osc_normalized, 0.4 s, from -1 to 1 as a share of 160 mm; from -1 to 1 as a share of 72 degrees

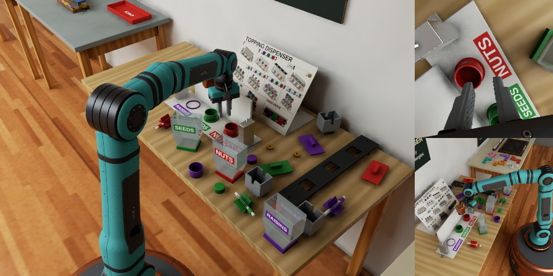R 650 279 133, 1 -1 -100, -97 26 -1, 25. Base. Camera -52 -683 1000, 41 65 -64, 82 -56 -4

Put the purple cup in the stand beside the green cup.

[-0.130, -0.062, 0.174, 0.000, 0.001, -0.223, 0.54, 0.000, 0.000, 0.000]
